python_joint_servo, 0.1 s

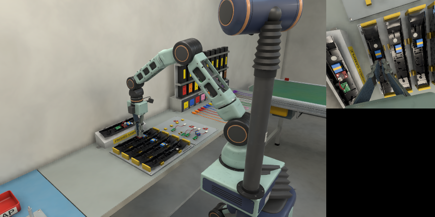R joints -10 34 -6 91 4 56 92, 564 49 858, 0 0 -100, -100 1 0, 8. Torso joints 254. Base. Camera -306 800 1448, 63 -68 -37, -74 -67 -3
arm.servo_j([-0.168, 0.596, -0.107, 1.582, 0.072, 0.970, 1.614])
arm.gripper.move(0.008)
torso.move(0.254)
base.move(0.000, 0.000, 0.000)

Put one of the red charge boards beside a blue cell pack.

arm.servo_j([-0.168, 0.605, -0.107, 1.586, 0.073, 0.957, 1.613])
arm.gripper.move(0.000)
